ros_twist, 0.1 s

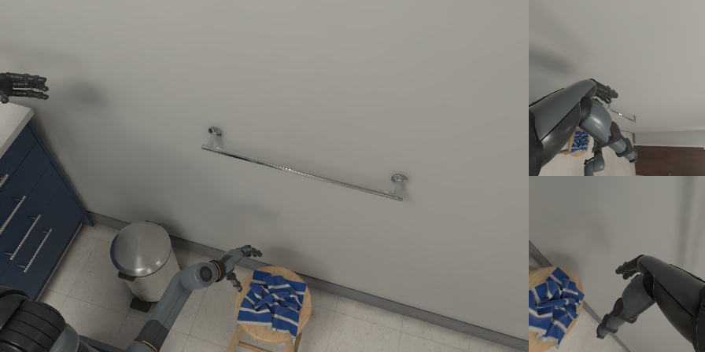R 499 -504 739, 5 -58 -81, 100 -1 7, 96, tips 17 -13 122, 29 106 123, 6 107 125, -18 107 121. L 560 75 1318, -10 -99 7, -90 12 42, 96, tips 17 13 122, 29 -106 124, 6 -107 125, -18 -107 121. Camera -36 -713 2179, 52 15 -84, 30 -96 1

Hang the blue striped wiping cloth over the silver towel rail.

right_twist: {linear: {x: 0.000, y: -0.001, z: -0.091}, angular: {x: 0.00, y: 0.00, z: 0.00}}
right_gripper: {position: 0.096}
right_thumb: {thumb_x: 0.000, thumb_y: 0.000, thumb_z: 0.000}
right_index: {index_x: 0.000, index_y: 0.000, index_z: 0.000}
right_middle: {middle_x: 0.000, middle_y: 0.000, middle_z: 0.000}
right_ring: {ring_x: 0.000, ring_y: 0.000, ring_z: 0.000}
left_twist: {linear: {x: 0.000, y: 0.000, z: 0.000}, angular: {x: 0.00, y: 0.00, z: 0.00}}
left_gripper: {position: 0.096}
left_thumb: {thumb_x: 0.000, thumb_y: 0.000, thumb_z: 0.000}
left_index: {index_x: 0.000, index_y: 0.000, index_z: 0.000}
left_middle: {middle_x: 0.000, middle_y: 0.000, middle_z: 0.000}
left_ring: {ring_x: 0.000, ring_y: 0.000, ring_z: 0.000}
